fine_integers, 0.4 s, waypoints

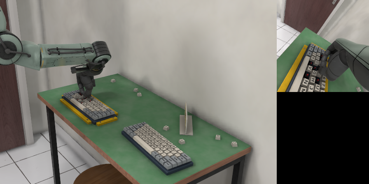R 381 338 26, -3 6 -100, -38 92 7, 0, tips 22 47 129, 26 62 131, 8 52 87, -13 49 78. Base. Camera 506 -1043 650, 6 91 -41, 100 -7 1
38094,33783,2625,6136,-30639,-1006,0,2240,4739,12853,2569,6239,13056,829,5218,8720,-1347,4864,7751,0,0,0

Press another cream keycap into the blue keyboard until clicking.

38095,33739,269,5455,-30783,-975,0,2240,5252,12624,2598,5694,12812,830,5221,8120,-1347,4981,7200,-11,0,-1
